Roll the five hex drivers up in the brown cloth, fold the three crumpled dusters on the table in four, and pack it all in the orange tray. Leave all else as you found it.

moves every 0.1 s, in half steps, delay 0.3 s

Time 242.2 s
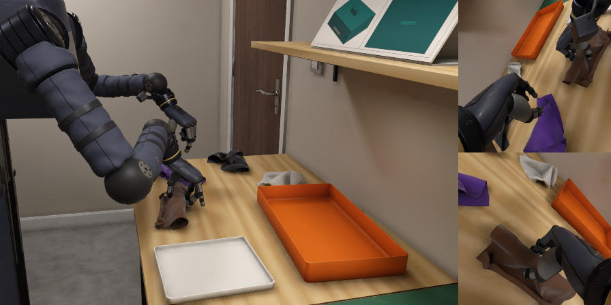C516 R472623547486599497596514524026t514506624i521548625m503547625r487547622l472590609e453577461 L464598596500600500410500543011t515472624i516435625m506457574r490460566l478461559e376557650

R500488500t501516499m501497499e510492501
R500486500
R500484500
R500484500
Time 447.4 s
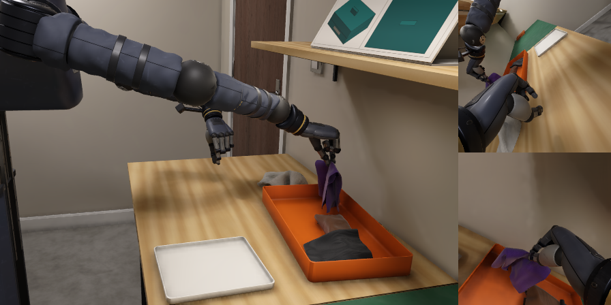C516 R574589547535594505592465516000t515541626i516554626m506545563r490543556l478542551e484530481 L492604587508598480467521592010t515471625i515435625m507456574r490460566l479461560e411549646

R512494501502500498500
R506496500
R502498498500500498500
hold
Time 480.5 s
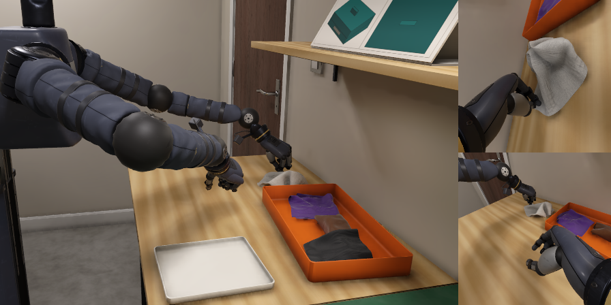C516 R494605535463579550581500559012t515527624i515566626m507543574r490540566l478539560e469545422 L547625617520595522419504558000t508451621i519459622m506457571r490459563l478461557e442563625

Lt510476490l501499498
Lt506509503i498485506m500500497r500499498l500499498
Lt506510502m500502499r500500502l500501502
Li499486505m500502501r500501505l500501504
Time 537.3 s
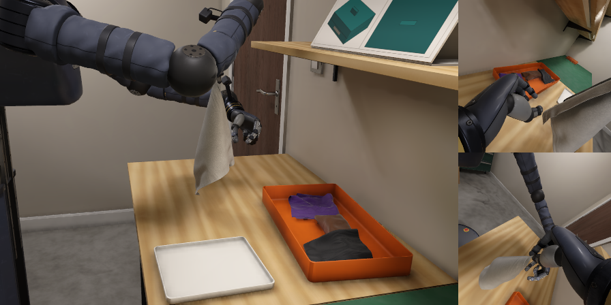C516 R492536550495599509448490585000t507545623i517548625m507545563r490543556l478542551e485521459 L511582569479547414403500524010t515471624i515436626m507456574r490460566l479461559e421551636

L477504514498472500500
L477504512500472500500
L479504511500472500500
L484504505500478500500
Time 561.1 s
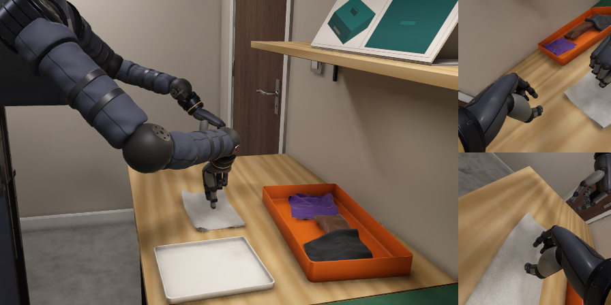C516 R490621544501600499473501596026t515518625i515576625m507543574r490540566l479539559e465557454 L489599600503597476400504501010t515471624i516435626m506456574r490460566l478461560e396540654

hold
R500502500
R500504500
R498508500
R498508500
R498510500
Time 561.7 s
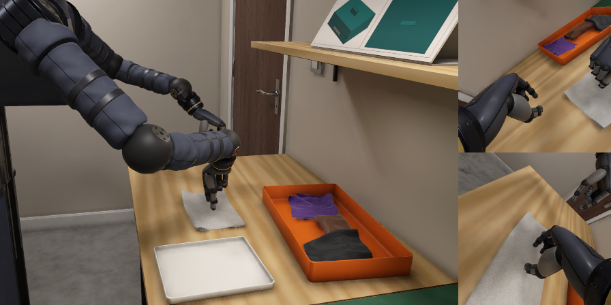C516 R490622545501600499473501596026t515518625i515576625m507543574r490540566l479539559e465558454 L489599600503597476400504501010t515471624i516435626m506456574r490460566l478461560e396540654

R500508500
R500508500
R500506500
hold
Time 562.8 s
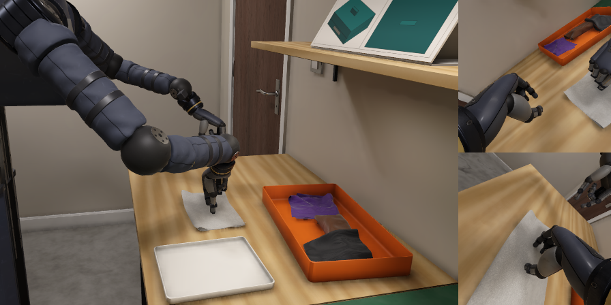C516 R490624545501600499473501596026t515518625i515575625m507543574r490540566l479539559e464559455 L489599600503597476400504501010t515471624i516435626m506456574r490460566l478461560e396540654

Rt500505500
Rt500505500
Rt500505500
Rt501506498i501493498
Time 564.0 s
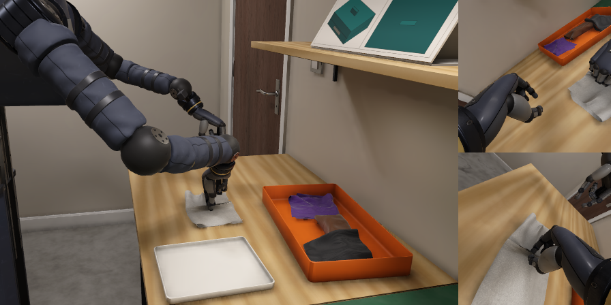C516 R490625544501600499473501596000t516537622i517553623m507544570r490540562l479540556e464559455 L489599599503597476400504501010t515471624i516435626m506456574r490460566l478461560e396540654

Rl500501499
Rt499498501i499502501m500500501r500501500
Rt499498501r500500502l500500502
Rt500505499i501495499m499500503
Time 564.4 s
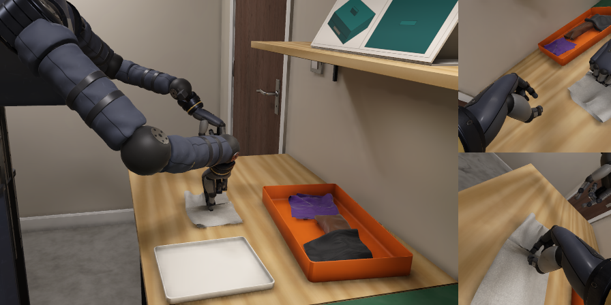C516 R490625545501600499473501596000t516536623i516554624m507544567r490541559l479541554e464559455 L489599600503597476400504501010t515471624i516435626m506456574r490460566l478461560e396540654

Rt501515495i503485494m499500501l500500501
Rt503524490i505477488m500501498r499501498l500500498
Ri504477488m500500497
Rt502523490m500500497r500501497l501501498
Rm500500497r500501497l501501498
Rt503523490l500501498
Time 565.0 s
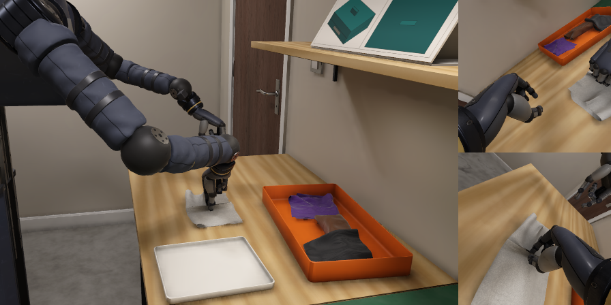C516 R490625544501600499473501596000t516538623i517553624m506544567r490541560l478540554e464559454 L489599600503597476400504501010t515471624i516435626m506456574r490460566l478461560e396540654

Rt503524490i505476488m500501498
Rr500501499
hold
Rt503525489
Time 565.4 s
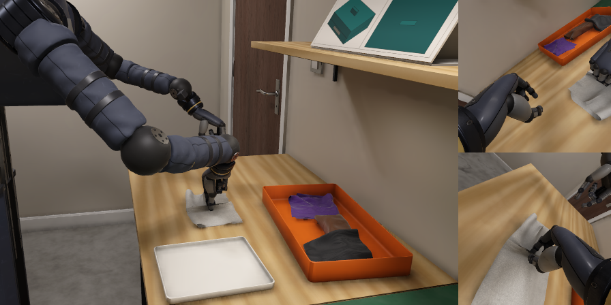C516 R490625544501600499473501596000t515538623i517553624m506545563r490542556l478542551e464559454 L489599600503597476400504501010t515471624i516435626m506456574r490460566l478461560e396540654

R500500500t502523491i504477489
R500498500t502521491i504479490
R500494500t502520492i504480491
R500488500
R500482500
R500480500t502520492i504481491
R500480500t502519493
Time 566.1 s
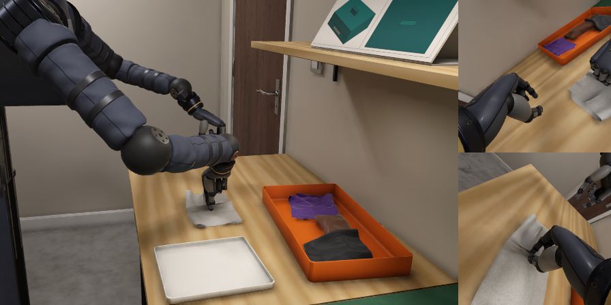C516 R490623544501600499473501596000t515537624i517552625m506545563r490543556l478542551e464558454 L489599600503597476400504501010t515471624i516435626m506456574r490460566l478461560e396540654

R500482500i504481492
R500482500
R500482500
R500482500t502520492
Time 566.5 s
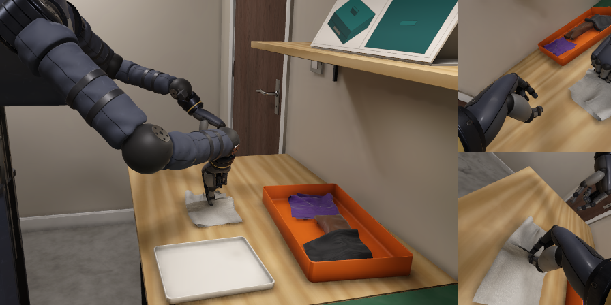C516 R490619544501600499473501596000t515537624i517552625m506545563r490543556l478542551e465557453 L489599600503597476400504501010t515471624i516435626m506456574r490460566l478461560e396540654

R500482500
R500482500
R500482500
R500486500
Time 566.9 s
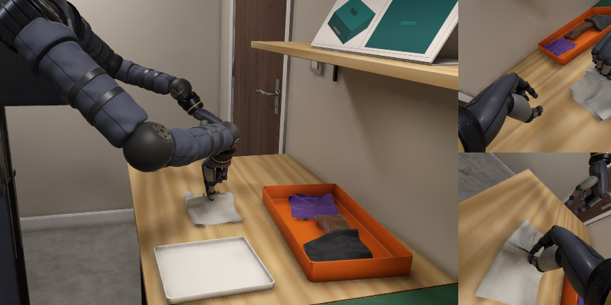C516 R490616545501600499473501596000t515537624i517551625m506545563r490543556l478542551e466556452 L489599600503597476400504501010t515471624i516435626m506456574r490460566l478461560e396540654

R500490500
hold
hold
hold
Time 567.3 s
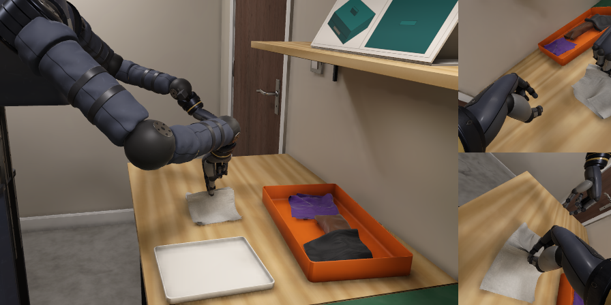C516 R490613545501600499473501596000t515537624i517551625m506545563r490543556l478542551e466555452 L489599600503597476400504501010t515471624i516435626m506456574r490460566l478461560e396540654

hold
R500496500
R500492500
R502488500
R502482498
R504476498
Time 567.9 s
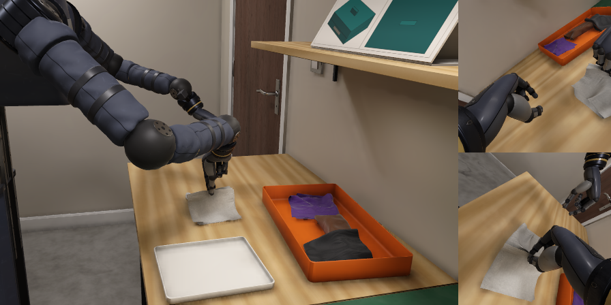C516 R490612545501600499473501596000t515537624i517551625m506545563r490543556l478542551e467555451 L489599600503597476400504501010t515471624i516435626m506456574r490460566l478461560e396540654

R504470498
R504468498
R504468496
R504468498
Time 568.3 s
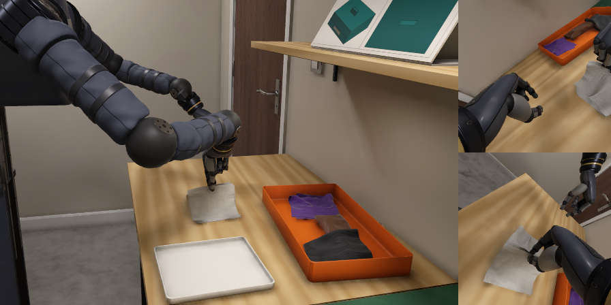C516 R491608544501600499473501596000t515537624i517551625m506545563r490543556l478542551e468553451 L489599600503597476400504501010t515471624i516435626m506456574r490460566l478461560e396540654

R506468498e512480497
R506468498
R504470498
R504468498
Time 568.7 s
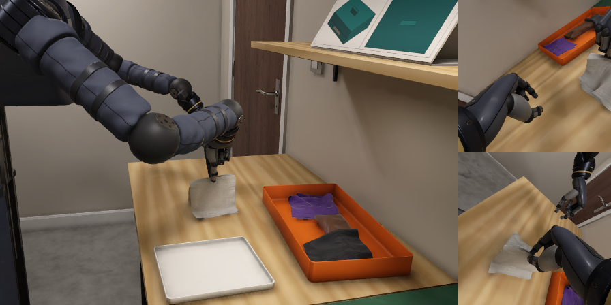C516 R492601544501600499473501596000t515537624i517551625m506545563r490543556l478542551e470550450 L489599600503597476400504501010t515471624i516435626m506456574r490460566l478461560e396540654

R504468498
R504468496
R506468496
R506468498
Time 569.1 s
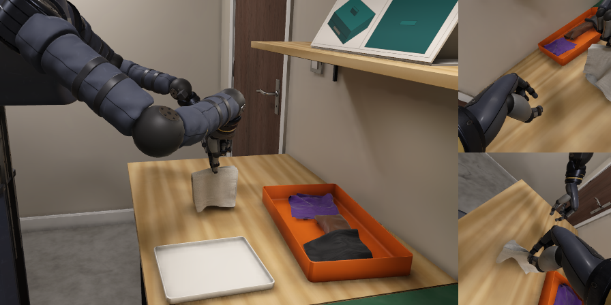C516 R493594544501600499473501596000t515537624i517551625m506545563r490543556l478542551e471547449 L489599600503597476400504501010t515471624i516435626m506456574r490460566l478461560e396540654

R504470498
R504470498
R504470498
R504474498
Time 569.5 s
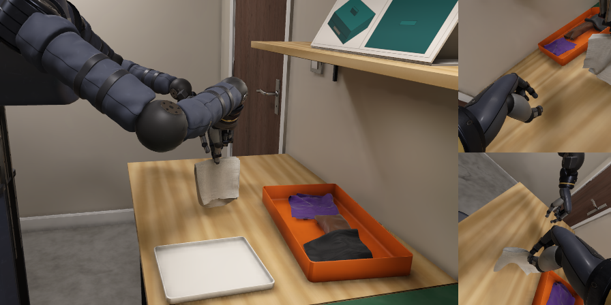C516 R494587543501600499473501596000t515537624i517551625m506545563r490543556l478542551e473544449 L489599600503597476400504501010t515471624i516435626m506456574r490460566l478461560e396540654

R504478498
R502484498
R500490500
R500496500
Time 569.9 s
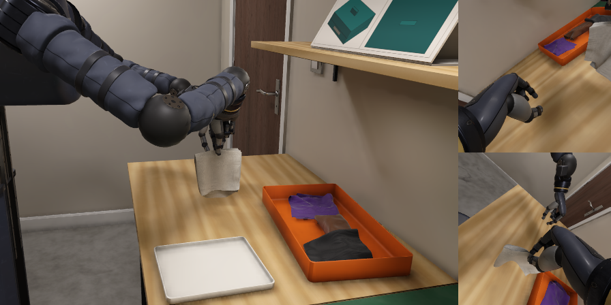C516 R495582543501600499473501596000t515537624i517551625m506545563r490543556l478542551e474542448 L489599600503597476400504501010t515471624i516435626m506456574r490460566l478461560e396540654

hold
hold
hold
hold
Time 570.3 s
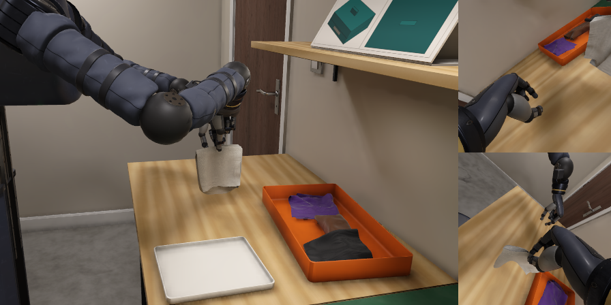C516 R495580543501600499473501596000t515537624i517551625m506545563r490543556l478542551e475541448 L489599600503597476400504501010t515471624i516435626m506456574r490460566l478461560e396540654

hold
hold
hold
hold
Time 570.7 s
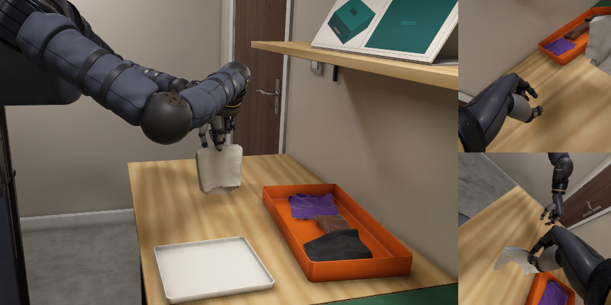C516 R495580543501600499473501596000t515537624i517551625m506545563r490543556l478542551e475541448 L489599600503597476400504501010t515471624i516435626m506456574r490460566l478461560e396540654

hold
hold
hold
hold
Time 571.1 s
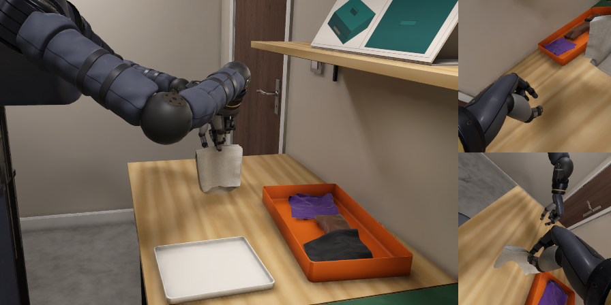C516 R495580543501600499473501596000t515537624i517551625m506545563r490543556l478542551e475541448 L489599600503597476400504501010t515471624i516435626m506456574r490460566l478461560e396540654

hold
R500500500
hold
hold
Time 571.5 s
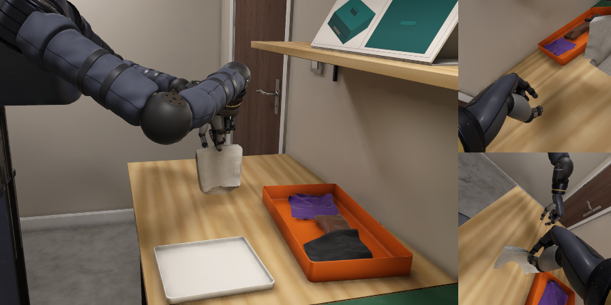C516 R495580543501600499473501596000t515537624i517551625m506545563r490543556l478542551e475541449 L489599600503597476400504501010t515471624i516435626m506456574r490460566l478461560e396540654

hold
hold
R500510500e502508500 L500510500e502506502
R500526500e502524500 L500526500e502522502
R500542500e500538500 L500542500e500536502
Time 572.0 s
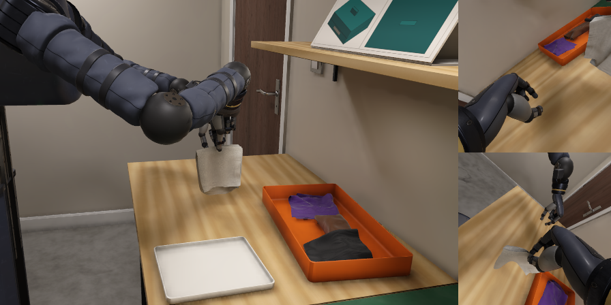C516 R495580543501600499473501596000t515537624i517551625m506545563r490543556l478542551e475542449 L489599600503597476400504501010t515471624i516435626m506456574r490460566l478461560e396540654

R500546500e500542500 L500548500e500542500
R500542500e500542500 L500542500e500542500
R500530498e502536500 L500528498e500536502
L498512498
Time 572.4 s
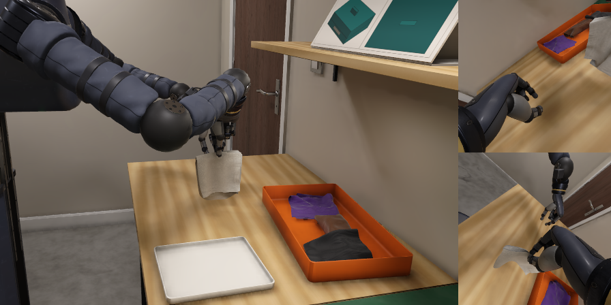C516 R495586543501600499473501596000t515537624i517551625m506545563r490543556l478542551e475548448 L489606600503597476400504501010t515471624i516435626m506456574r490460566l478461560e396546654

hold
hold
hold
hold
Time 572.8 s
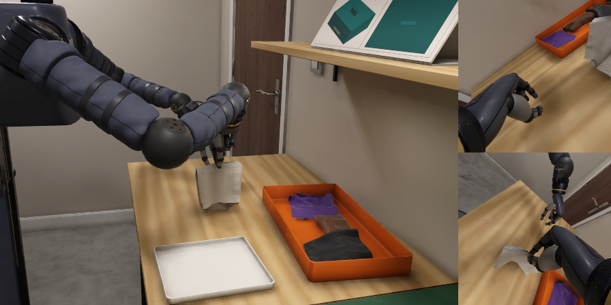C516 R495591543501600499473501596000t515537624i517551625m506545563r490543556l478542551e475553448 L489611599503597476400504501010t515471624i516435626m506456574r490460566l478461560e396551654

hold
hold
L500500500
hold
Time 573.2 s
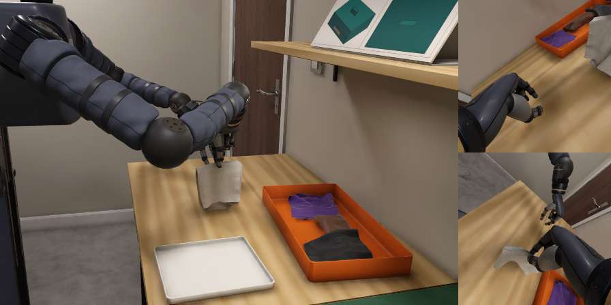C516 R495592543501600499473501596000t515537624i517551625m506545563r490543556l478542551e475553448 L489611599503597476400504501010t515471624i516435626m506456574r490460566l478461560e396551654

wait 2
R500500500500502500500
R502500498500504500500
R502500496500506500500
R504498494500510500500
R506498494500514500500
R509498493500518500500
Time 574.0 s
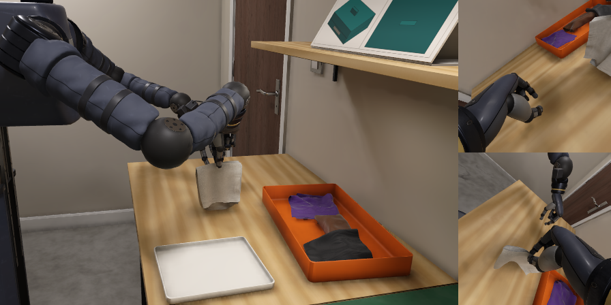C516 R495592542501600499475501597000t515537624i517551625m506545563r490543556l478542551e475553448 L489611599503597476400504501010t515471624i516435626m506456574r490460566l478461560e396551654

R511500491500522500500
R513498489500526500500
R513498487500528500500
R515498485500530500500
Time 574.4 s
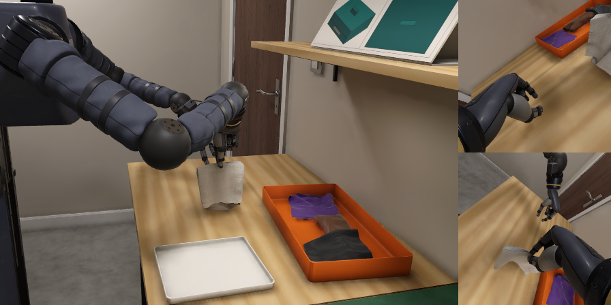C516 R497591541500600499486501599000t515537624i517551625m506545563r490543556l478542551e474553445 L489611599503597476400504501010t515471624i516435626m506456574r490460566l478461560e396551654

R515498487500530500500
R515498487500530498500
R515498487500530498500
R515498487502530500500
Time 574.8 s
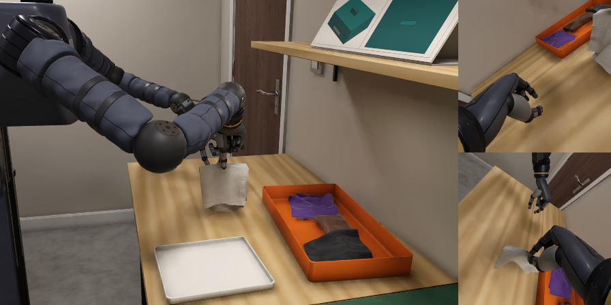C516 R500591538500600499507501600000t515537624i517551625m506545563r490543556l478542551e472553441 L489611599503597476400504501010t515471624i516435626m506456574r490460566l478461560e396551654

R515498487502530500500
R515498485500530500500
R515498487500530500500
R515498487500530500500
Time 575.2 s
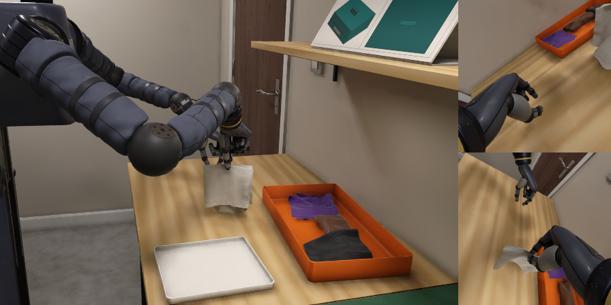C516 R503590536500600500529500596000t515537624i517551625m506545563r490543556l478542551e470554438 L489611599503597476400504501010t515471624i516435626m506456574r490460566l478461560e396551654

R515498487500530500500
R515498485500530500500
R515498483500530500500
R515500481500530500500
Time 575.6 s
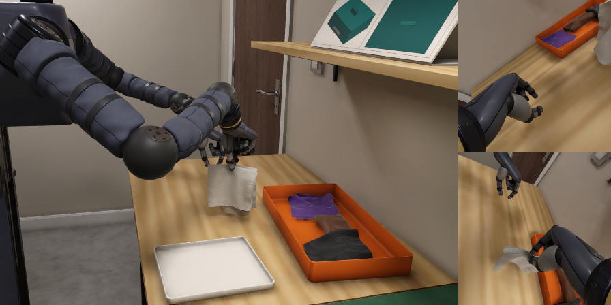C516 R507590533500600500550500587000t515537624i517551625m506545563r490543556l478542551e469555437 L489611599503597476400504501010t515471624i516435626m506456574r490460566l478461560e396551654

R516500477498530500500
R516500475498530498500
R516500473500532498500
R516502471500532500500
